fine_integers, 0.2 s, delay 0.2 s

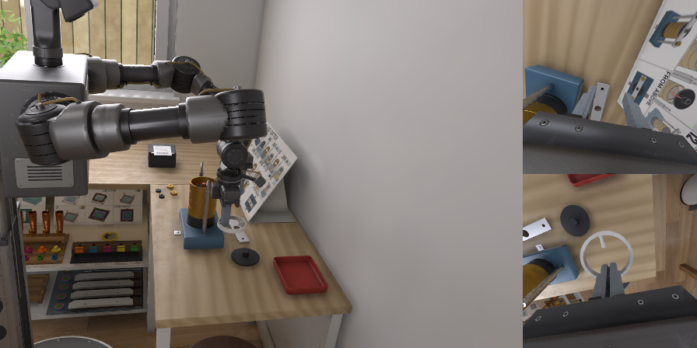R 483 -154 952, 0 0 -100, -10 -99 0, 3. L 621 218 882, 0 0 -100, 100 2 0, 48. Base. Camera 162 -1164 1556, 35 85 -39, 94 -32 13
48271,-15430,95194,31354,-1576,51,300,62095,21818,88236,-21947,-22448,-43,4811,0,0,0

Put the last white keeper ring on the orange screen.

48540,-6873,101591,31335,-1371,0,0,62109,21829,88225,-21950,-22450,-39,4811,-5,1,0
